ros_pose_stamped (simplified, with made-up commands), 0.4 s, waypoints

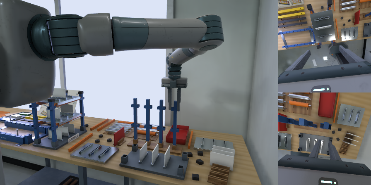R 618 -450 1089, 9 0 -100, 0 -100 0, 33. L 498 341 1310, 0 0 -100, 0 -100 0, 128. Base. Camera -381 -622 1342, 92 35 -17, 35 -94 0
right_pose: {position: {x: 0.6184, y: -0.4503, z: 1.0886}, orientation: {x: 0.999, y: 0.000, z: 0.046, w: 0.001}}
right_gripper: {position: 0.0335}
left_pose: {position: {x: 0.4977, y: 0.3414, z: 1.3100}, orientation: {x: -1.000, y: 0.000, z: 0.001, w: 0.001}}
left_gripper: {position: 0.1280}
base: {forward: 0.0000, left: 0.0000, turn_left: 0.000}

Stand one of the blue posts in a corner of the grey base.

right_pose: {position: {x: 0.6914, y: -0.4447, z: 1.1636}, orientation: {x: 1.000, y: 0.001, z: 0.000, w: 0.000}}
left_pose: {position: {x: 0.4976, y: 0.3423, z: 1.3101}, orientation: {x: -1.000, y: 0.000, z: 0.001, w: 0.000}}
base: {forward: -0.0002, left: -0.0001, turn_left: 0.000}
